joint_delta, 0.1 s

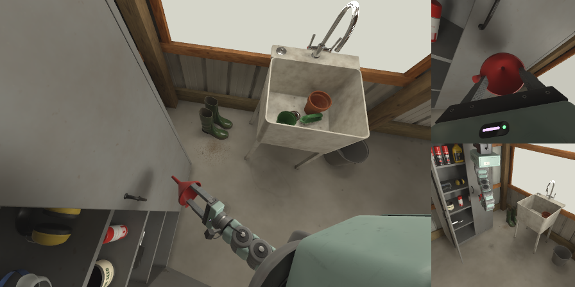R joints 11 -21 5 35 -62 -4 15, 361 -72 986, 92 -25 -30, 8 -63 77, 83. Torso joints 432. Base. Camera 244 -50 1734, 16 -33 -93, -90 -43 0

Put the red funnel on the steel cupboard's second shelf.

R497500499500499500500527 B475514549
